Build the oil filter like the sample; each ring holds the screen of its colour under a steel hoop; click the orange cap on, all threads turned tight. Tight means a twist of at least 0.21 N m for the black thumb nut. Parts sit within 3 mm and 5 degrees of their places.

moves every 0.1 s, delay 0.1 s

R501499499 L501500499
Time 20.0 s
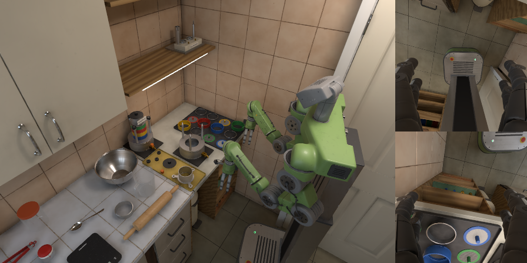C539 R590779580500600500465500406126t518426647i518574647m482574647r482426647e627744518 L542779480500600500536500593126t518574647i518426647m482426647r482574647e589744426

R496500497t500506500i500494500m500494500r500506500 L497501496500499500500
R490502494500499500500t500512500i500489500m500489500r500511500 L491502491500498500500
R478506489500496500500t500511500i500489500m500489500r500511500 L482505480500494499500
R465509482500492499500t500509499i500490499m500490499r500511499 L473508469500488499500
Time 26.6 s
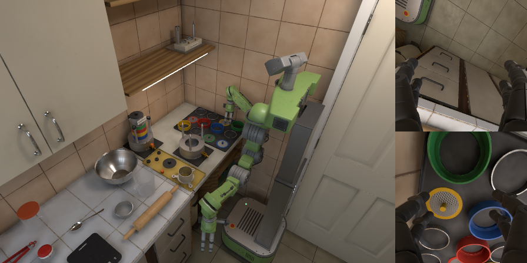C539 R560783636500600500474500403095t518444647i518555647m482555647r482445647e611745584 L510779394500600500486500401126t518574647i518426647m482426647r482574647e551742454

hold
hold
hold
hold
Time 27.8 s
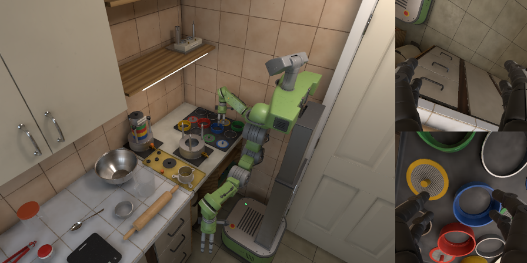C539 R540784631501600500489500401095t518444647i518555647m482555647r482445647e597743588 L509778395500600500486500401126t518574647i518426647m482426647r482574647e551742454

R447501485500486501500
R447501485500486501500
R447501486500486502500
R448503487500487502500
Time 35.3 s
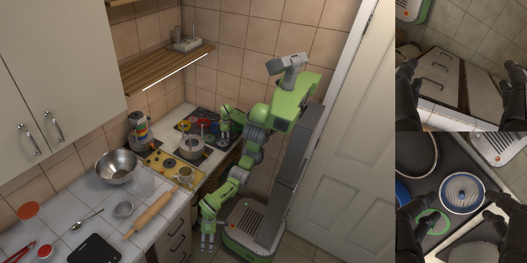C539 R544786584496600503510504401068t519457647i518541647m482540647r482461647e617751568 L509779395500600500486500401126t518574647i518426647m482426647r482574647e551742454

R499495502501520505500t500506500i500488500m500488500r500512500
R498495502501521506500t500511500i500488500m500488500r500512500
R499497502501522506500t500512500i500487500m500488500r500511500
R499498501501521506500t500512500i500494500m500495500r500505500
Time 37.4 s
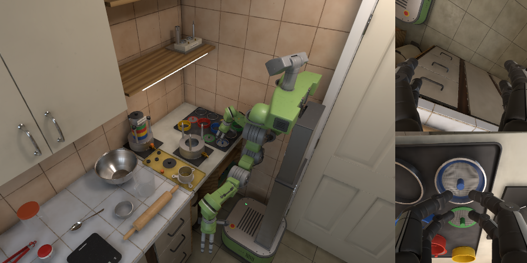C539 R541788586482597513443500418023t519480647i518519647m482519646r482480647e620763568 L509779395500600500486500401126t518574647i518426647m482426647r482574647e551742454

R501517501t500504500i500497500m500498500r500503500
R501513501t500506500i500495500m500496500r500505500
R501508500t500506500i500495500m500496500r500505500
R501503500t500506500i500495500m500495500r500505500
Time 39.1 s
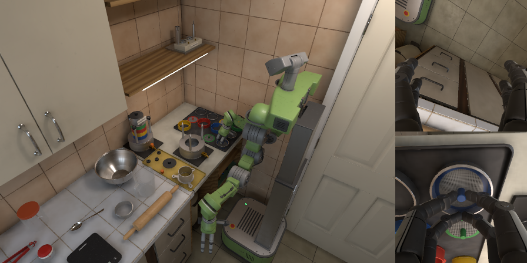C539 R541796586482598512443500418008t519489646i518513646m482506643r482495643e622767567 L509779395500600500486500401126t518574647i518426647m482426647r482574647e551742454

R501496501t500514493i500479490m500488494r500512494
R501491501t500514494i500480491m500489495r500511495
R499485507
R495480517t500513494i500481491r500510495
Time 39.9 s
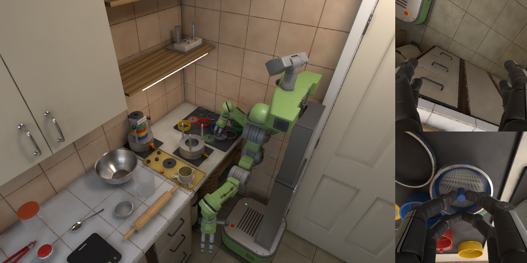C539 R536784602482598512443499418008t519488647i518513646m482506644r482495643e610760573 L509779395500600500486500401126t518574647i518426647m482426647r482574647e551742454

R487496546i500483492m500492496r500508496
R491501536t500511495i500484493m500493497r500507497
R495503523i500485493
R498503513m500494497r500506497
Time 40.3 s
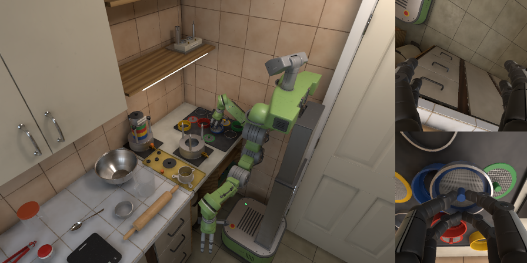C539 R531783617482598512443499418008t519488647i518513646m482506644r482495643e604758579 L509779395500600500486500401126t518574647i518426647m482426647r482574647e551742454

R500502506t500510496i500486494
hold
R501499500
hold
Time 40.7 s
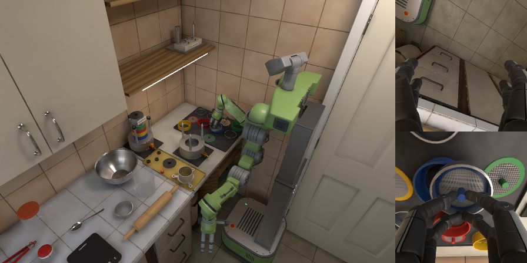C539 R530784619482598512443500418009t519488647i518513646m482507644r482495643e602759580 L509779395500600500486500401126t518574647i518426647m482426647r482574647e551742454

hold
R503500505497500502500
R505500510494500503500
R507501515492500503500
R508502516492500503500
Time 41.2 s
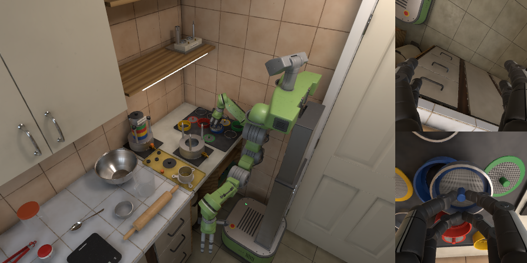C539 R531784622479598507443494418009t519488647i518513646m482507644r482495643e603759583 L509779395500600500486500401126t518574647i518426647m482426647r482574647e551742454

R508504514493500503500
R506504510495500503500
R505503507
R504501506
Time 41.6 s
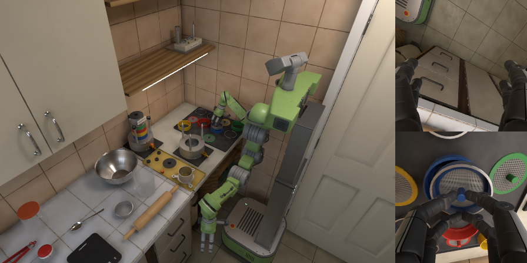C539 R534786627475597498443484419009t519488647i518513646m482507644r482495643e604759586 L509778395500600500486500401126t518574647i518426647m482426647r482574647e551742454

R504500507
R504500508
R503502504503501498500
R502503500507501496500
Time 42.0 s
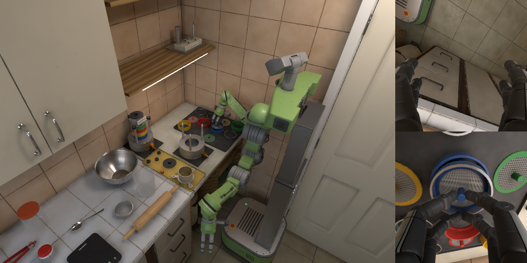C539 R534787629475597498443484419009t519488647i518513646m482507644r482495643e604759587 L509779395500600500486500401126t518574647i518426647m482426647r482574647e551742454

R500504496510500496500
R500505496511499496500
R500503497507500497500
R501500499503500499500
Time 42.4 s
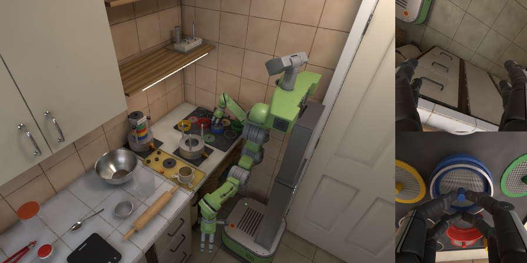C539 R534789629482598512443499418009t519488647i518513646m482507644r482495643e604761583 L509779395500600500486500401126t518574647i518426647m482426647r482574647e551742454

hold
hold
hold
R501499500
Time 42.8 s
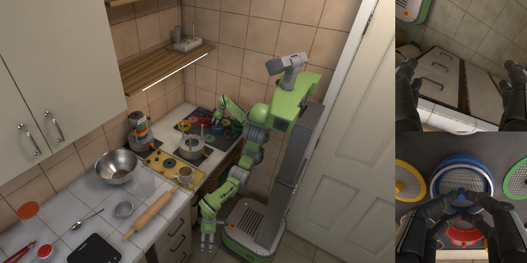C539 R534789629482597513442500418009t519488647i518513646m482507644r482495643e604761582 L509778395500600500486500401126t518574647i518426647m482426647r482574647e551742454

hold
R501500499
hold
hold
hold
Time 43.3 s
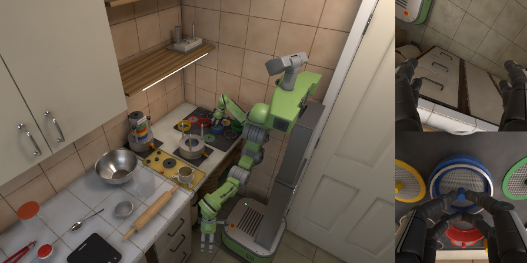C539 R534789629482597513442500418009t519488647i518513646m482507644r482495643e604761582 L509779395500600500486500401126t518574647i518426647m482426647r482574647e551742454

R502503501
R502507500
R502508500
R501507500t500508497i499489496m500495498r500504498
R501505501t500503499i500496499m500498500r500501500
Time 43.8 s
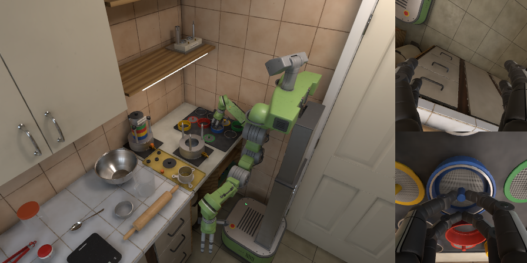C539 R534792629482597513442500418009t519488647i518513646m482507644r482495643e605762582 L509779395500600500486500401126t518574647i518426647m482426647r482574647e551742454

R501503500t500499500i500501500m500501500r500499500
Rt500499500i500501500m500501500r500499500
Rt500498500i500502500m500502500r500498500
Rt500498500i500502500m500503500r500498500
Rt500497500i500503500m500502500r500497500
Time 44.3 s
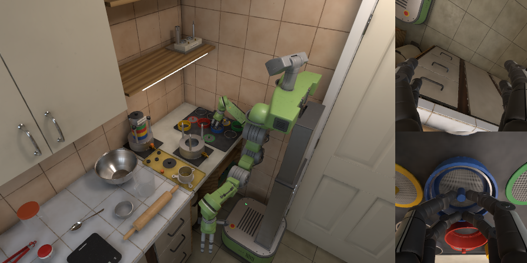C539 R534794629482597513442500418013t519486647i518515647m482509644r482493644e605763582 L509779395500600500486500401126t518574647i518426647m482426647r482574647e551742454

R502497501i500501499m500503500r500497500
R502493501m500504502r500495502
R501486500t500500499m500505502r500495502
R501481500t500498499i500502500m500506502r500493502
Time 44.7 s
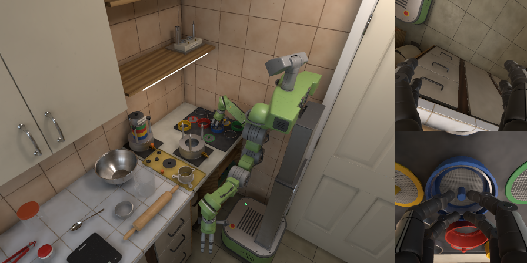C539 R534792629482597513442500418017t519483647i518516646m482512645r482488645e605762582 L509779395500600500486500401126t518574647i518426647m482426647r482574647e551742454

R502478499499500499500t500493500i500508501m500510501r500489502
R504479499497500497500t500487500i500513501m500515501r500485501
R505485498495500494500t500484500i500517500m500518500r500482500
R505493497494500491500t500482500i500518500m500519500r500481500
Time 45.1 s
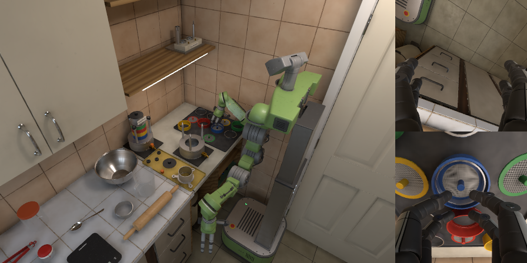C539 R535783628485598511442500418035t519474647i518525647m482524647r482476647e601756584 L509779395500600500486500401126t518574647i518426647m482426647r482574647e551742454

R505501497493500490500t500482500i500519500m500519500r500481500
R506507497493500491500t500482500i500519500m500519500r500481500
R505510498495500494500t500482500i500519500m500519500r500481500
R503510499498500497500t500485500i500516500m500516500r500483500
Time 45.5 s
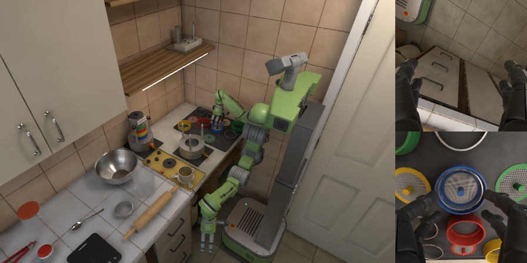C539 R537784627497600502442500418074t519454647i518545647m482544647r482456647e599750586 L509779395500600500486500401126t518574647i518426647m482426647r482574647e551742454

R502507500
R502504500
Rm500502499
R501500500
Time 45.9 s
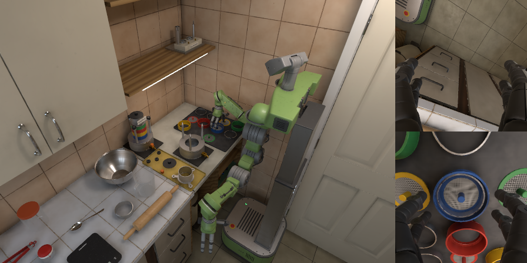C539 R537787626500600500442500418104t519440647i518560647m482560647r482440647e598751586 L509779395500600500486500401126t518574647i518426647m482426647r482574647e551742454

R501500500
hold
R502501500
R502505500
R501510500
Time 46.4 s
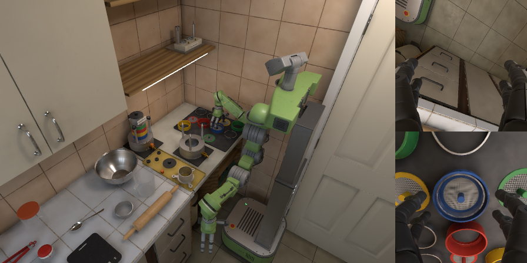C539 R537788626500600500442500418105t519440647i518560647m482560646r482439647e598752586 L509779395500600500486500401126t518574647i518426647m482426647r482574647e551742454

R501514500e500505499
R501515500499500500500t500504499i500499499m500496500r500502499e501504499
R501512500t500506499i500493499m500494500r500507499
R501507501500500500500t500505500i500491500r500509500
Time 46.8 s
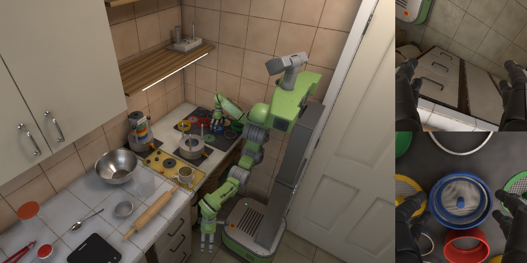C539 R537793626500600500442500418104t519440647i518560647m482560646r482440647e599754586 L509778395500600500486500401126t518574647i518426647m482426647r482574647e551742454

Ri500495500m500494500r500505500
Rt500503501i500492501m500491501r500509501
Rt500517501i500473500m500472500r500528500
Rt500530498i500455494m500455494r500546494
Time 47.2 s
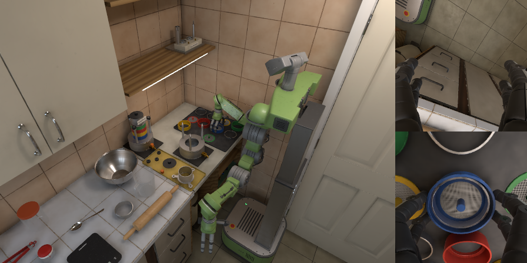C539 R537795626500600500442500418094t519444647i518554647m482554646r482445646e599755586 L509779395500600500486500401126t518574647i518426647m482426647r482574647e551742454

Rt500534497i500451491m500451491r500551491
R502495500
R501488499t499532497i500453491m500453491
R495477495t499529498i500456493m500456493r500546493
